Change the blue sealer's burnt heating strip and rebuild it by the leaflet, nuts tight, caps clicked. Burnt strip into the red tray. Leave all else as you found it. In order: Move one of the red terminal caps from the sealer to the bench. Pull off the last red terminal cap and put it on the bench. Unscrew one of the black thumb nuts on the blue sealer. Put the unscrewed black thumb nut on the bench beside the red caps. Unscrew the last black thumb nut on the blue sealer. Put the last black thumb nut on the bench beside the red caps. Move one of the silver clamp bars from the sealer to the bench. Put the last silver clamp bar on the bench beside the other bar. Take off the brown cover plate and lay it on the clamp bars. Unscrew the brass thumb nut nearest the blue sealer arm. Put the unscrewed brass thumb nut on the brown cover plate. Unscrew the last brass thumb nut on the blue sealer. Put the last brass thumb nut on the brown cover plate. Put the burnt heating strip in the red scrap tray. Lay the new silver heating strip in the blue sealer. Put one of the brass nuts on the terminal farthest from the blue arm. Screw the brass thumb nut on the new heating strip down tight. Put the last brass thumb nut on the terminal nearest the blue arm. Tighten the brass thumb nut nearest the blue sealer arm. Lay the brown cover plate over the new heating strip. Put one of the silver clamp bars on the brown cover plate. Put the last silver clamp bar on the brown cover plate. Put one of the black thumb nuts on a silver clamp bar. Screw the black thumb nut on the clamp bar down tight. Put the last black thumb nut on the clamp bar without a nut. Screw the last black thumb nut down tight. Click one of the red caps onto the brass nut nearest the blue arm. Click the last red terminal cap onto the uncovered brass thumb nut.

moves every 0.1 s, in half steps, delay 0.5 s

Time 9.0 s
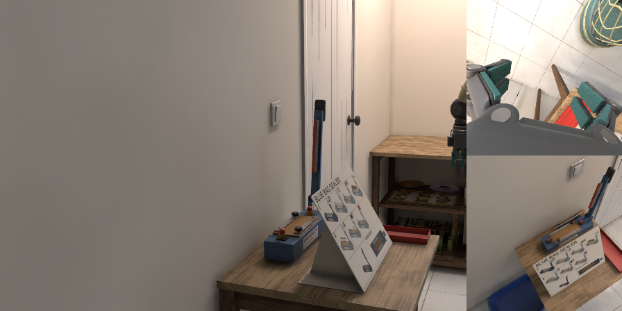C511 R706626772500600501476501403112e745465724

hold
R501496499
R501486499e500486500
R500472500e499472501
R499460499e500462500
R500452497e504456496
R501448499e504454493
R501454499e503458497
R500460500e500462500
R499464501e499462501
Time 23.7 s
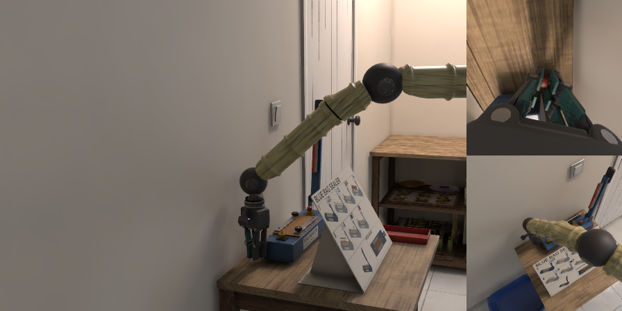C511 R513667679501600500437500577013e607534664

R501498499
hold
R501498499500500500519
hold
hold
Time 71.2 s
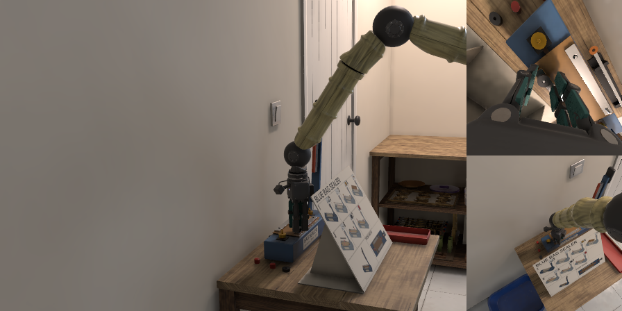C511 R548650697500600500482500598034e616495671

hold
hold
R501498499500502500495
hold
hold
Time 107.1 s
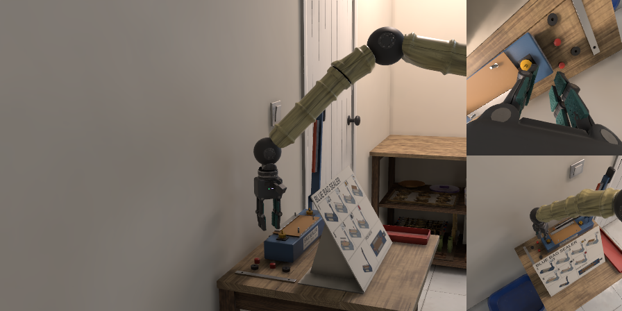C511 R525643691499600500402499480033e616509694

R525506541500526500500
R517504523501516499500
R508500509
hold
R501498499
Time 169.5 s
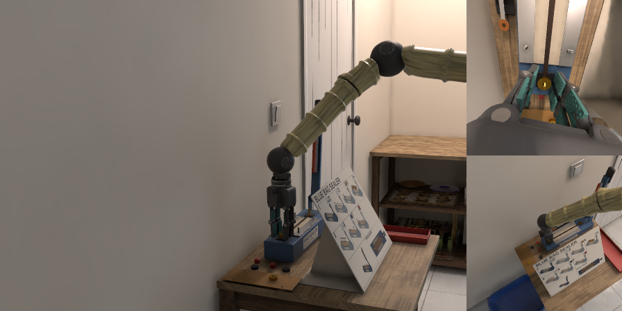C511 R534652688500600500574500432031e624519718

R503498500503602500500e489482467
R503498500503602500500
R500498500500602500500
R500498497500602500500
R500498497500600500500e487484454
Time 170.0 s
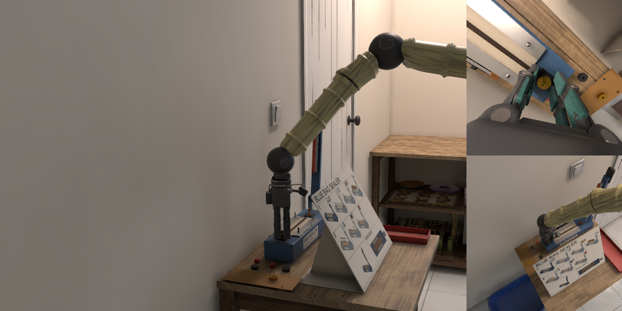C511 R534652688500600499485499401031e621513709

R501498499501600499500e490486457
R500498500503600500500
R500498500501600501500
R501498499500600500500e490492454
R501498499500602500500
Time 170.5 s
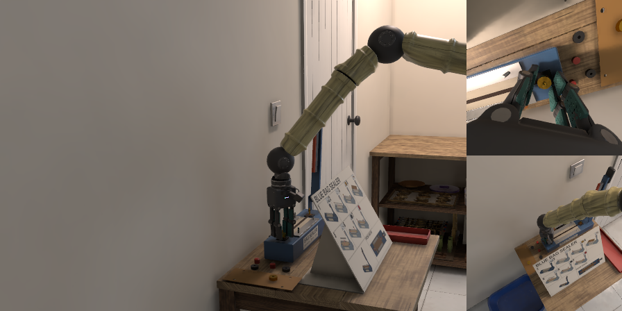C511 R534652688500600500409500459031e618508698

R500498500501602499500e491496450
R500498497501596499485
R500500497501568501500
R500498500501528501500
R500498500500470500500
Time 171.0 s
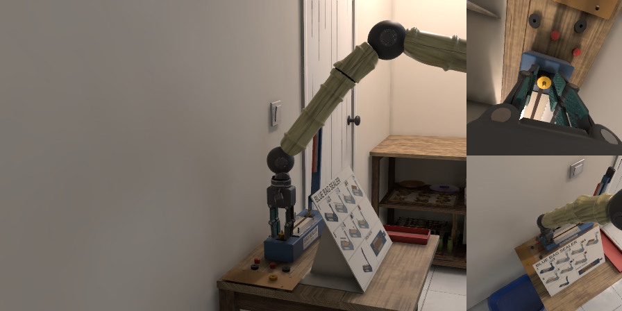C511 R534652688500600499415500553031e615504685

R500498500500418500500e509500548
R500498497500396500500
R500498497499394501500
R501498499497394500500
R501498499499396499500e514510560
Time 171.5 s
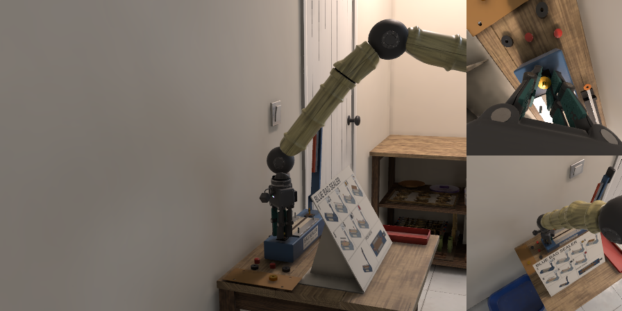C511 R534652688500600500457500590020e613504674

R501498499499396499500
R501498499497396500500
R501500499497394500500
R501500499499394499500e515522553
R501500499499396499500
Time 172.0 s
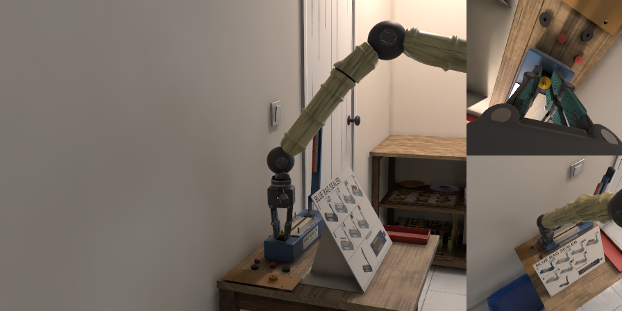C511 R534651688500600501401500515020e616504687

R503500500497396500500
R503500500497396500500
R503500500500396500500e514524542
R501500499500396500500
R501500499499394499500
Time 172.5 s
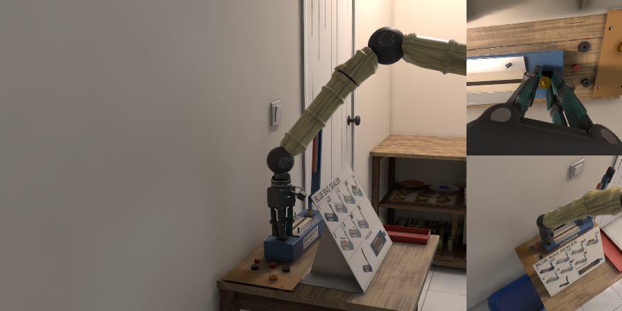C511 R534651688500600501435501424020e619509701

R503500500499394499500
R503500500499396499500e513524533
R501500501499396499500
R501500501497402500500
R501500501499440499500
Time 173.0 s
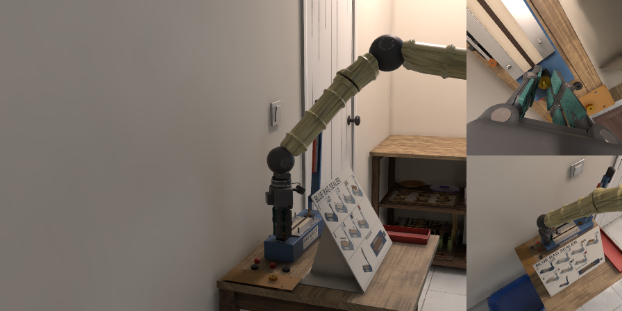C511 R534651688500600501530501405020e622514712

R500500500500480500500
hold
hold
R503500500500504500511
R503500500500514500500e500504503
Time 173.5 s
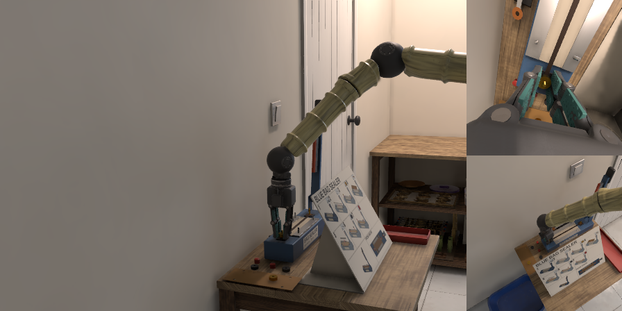C511 R534651688500600500595500468020e625520719

R503500500501548501500
R501498499501584501500
R500496494500600500500e491478476
R500498494500602500500
R500500497501600499500
R500498500501602499500e491482474
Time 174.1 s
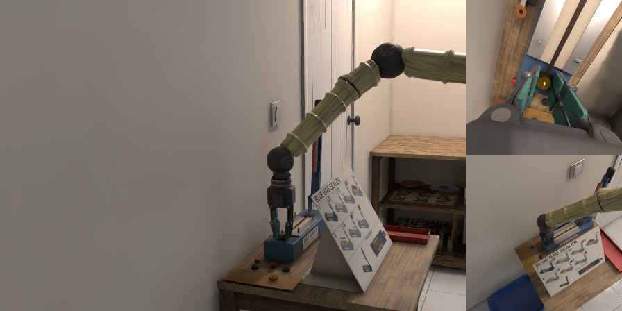C511 R534651688500600500595500467032e625521720

R500496500501602501500
R503498500501602501500
R501498499500602500500
R501498499500600500500e491480465
R500498500501602499500
